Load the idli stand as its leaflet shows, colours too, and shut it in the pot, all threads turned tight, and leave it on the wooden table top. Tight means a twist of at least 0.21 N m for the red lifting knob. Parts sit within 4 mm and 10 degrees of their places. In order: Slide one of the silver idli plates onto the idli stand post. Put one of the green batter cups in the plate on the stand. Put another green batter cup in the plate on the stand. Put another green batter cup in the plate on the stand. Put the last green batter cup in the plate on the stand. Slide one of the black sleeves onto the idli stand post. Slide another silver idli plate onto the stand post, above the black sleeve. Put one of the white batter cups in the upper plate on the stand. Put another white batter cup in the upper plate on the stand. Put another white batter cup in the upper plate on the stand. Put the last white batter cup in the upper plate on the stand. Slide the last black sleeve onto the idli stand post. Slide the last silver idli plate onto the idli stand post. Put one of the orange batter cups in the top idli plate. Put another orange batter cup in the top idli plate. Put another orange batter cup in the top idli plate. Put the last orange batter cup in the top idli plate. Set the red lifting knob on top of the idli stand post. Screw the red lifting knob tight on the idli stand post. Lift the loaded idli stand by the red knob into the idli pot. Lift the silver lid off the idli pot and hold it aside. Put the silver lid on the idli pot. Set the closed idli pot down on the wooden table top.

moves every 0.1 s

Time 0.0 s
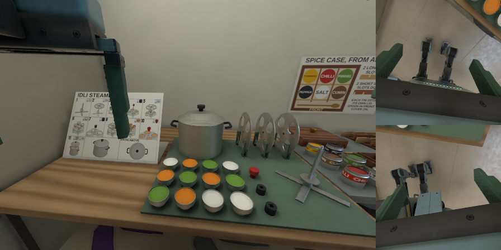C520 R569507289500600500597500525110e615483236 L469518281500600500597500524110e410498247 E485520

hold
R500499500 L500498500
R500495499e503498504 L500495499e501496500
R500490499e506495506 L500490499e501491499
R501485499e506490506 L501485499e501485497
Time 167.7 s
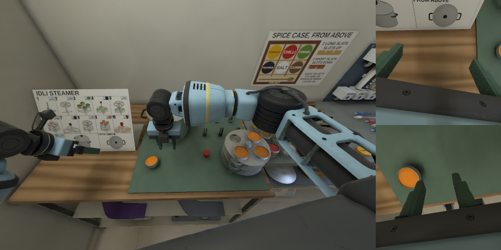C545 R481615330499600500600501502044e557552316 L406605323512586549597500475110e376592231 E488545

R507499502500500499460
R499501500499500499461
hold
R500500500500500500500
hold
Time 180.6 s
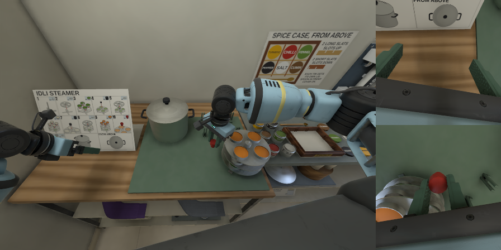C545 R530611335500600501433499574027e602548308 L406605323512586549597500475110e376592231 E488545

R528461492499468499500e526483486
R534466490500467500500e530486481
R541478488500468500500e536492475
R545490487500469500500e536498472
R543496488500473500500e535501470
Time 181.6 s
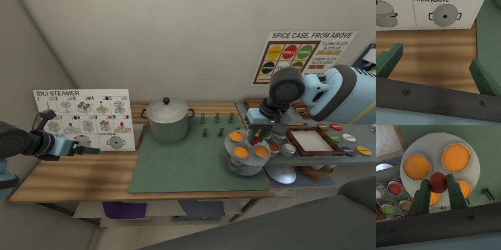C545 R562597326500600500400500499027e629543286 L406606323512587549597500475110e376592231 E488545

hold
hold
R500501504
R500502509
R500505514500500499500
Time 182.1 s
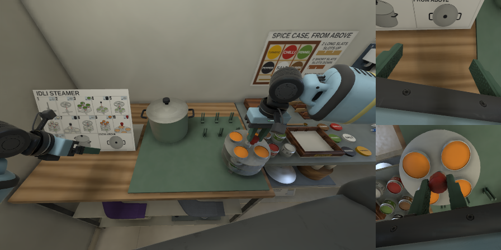C545 R562597327499600500400499499027e629543287 L406605323512587549597500475110e376592231 E488545

R500507516
R500509511
R500509504
R500508500
R500506500
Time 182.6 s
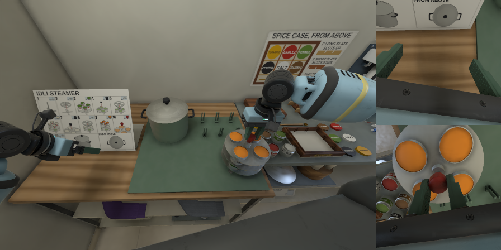C545 R562601332500600500400500499027e627544289 L406605324512586549597500475110e376592232 E488545

R500505500
hold
hold
R500501500500523500500
R500501500500547500500e500499500
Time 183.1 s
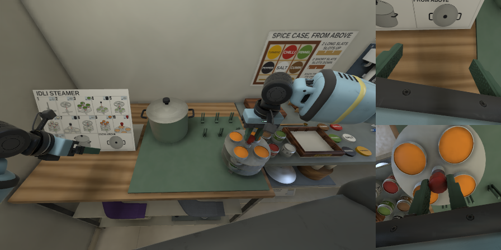C545 R562602332500600500400500503027e627545289 L406605323512587549597500475110e376592231 E488545

R500502500500555500500
R500502500500556500500
R500502500499556500500e499499501
R500502500499556500500
R500502500500556500500
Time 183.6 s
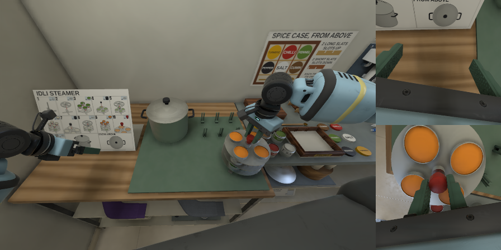C545 R563603332500600500460500591027e627544289 L406606323512587549597500475110e376592231 E488545

R500502500499556500500
R500502500499556500500e500499500
R500502500499556500500
R499502500499555500500
R499502500499555501500
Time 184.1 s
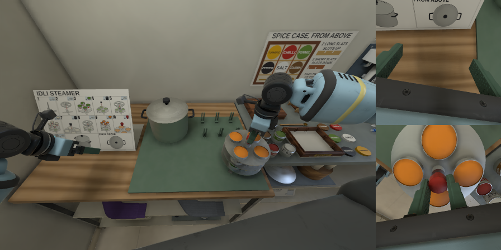C545 R563603332501600500559499581027e627545289 L406606324512587549597500475110e376592232 E488545

R499502500499556501500e500499500
R499502500499556501500
R499502501499555501500
R499502501499556501500
R500502501499556501500e500499500
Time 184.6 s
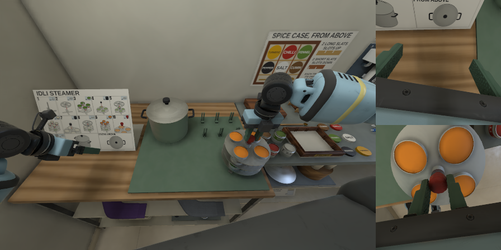C545 R562603332501600500600499491027e627545289 L406605323512586549597500475110e376592232 E488545

R500502501500556501500
R500502501500556501500
R500502501500555501500
R500502501500556501500e499499500
R500502501500556500500
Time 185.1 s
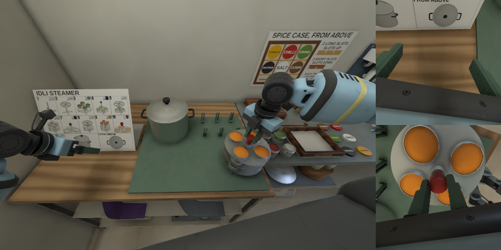C545 R562603332500600500542500409027e627544289 L406605323512586549597500475110e376592231 E488545

R500502501500556500500
R500502501500552500500
R500502501500532500500
R500502500500512500500
hold
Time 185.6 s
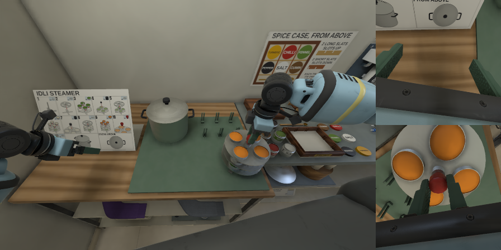C545 R562603332500600500473500404027e627545289 L406605323512587549597500475110e376592231 E488545

hold
R500502500500499500513
hold
hold
hold
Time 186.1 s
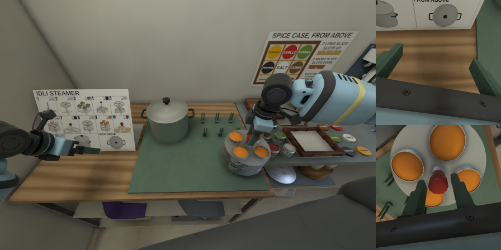C545 R562603332500600500473500404040e627545289 L406605323512587549597500475110e376592231 E488545

R500500500500496500500
R500500500500477500500e500497500
R500500500500456500500
R500499500500446500500
R500500500500444500500
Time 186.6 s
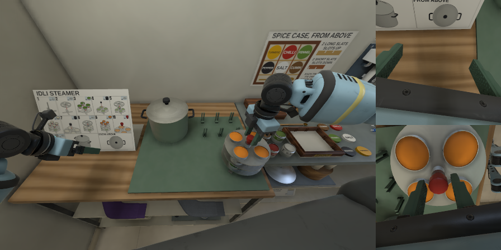C545 R562603332500600500517500401040e627545289 L406605323512587549597500475110e376592231 E488545

R500500500500444500500e499498501
R500500500500444500500
R500500500501444501500
R500500500500445501500e500499500
R500500500500444500500
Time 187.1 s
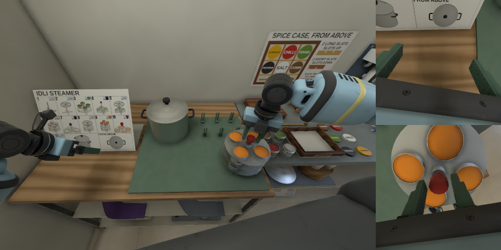C545 R562603332499600500597501475040e627545289 L406605323512587549597500475110e376592231 E488545

R500500500501444500500
R500500500501444500500
R500500500500444500500e499498501
R500500500500444500500
R500500500500445500500
